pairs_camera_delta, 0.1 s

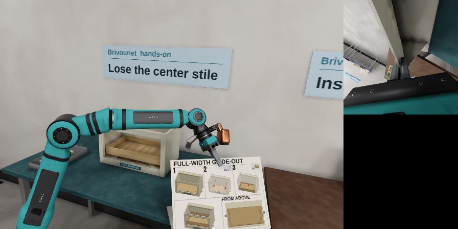R 210 216 945, 46 87 -16, -17 26 95, 3. Base. Camera 687, 4 -97 -26

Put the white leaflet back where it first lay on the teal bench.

position x=-1 y=-29 z=+1 rotation rx=-0.1 ry=+2.2 rz=+0.7 grip=-2 | base forward=+0 left=+0 turn_left=+0.0
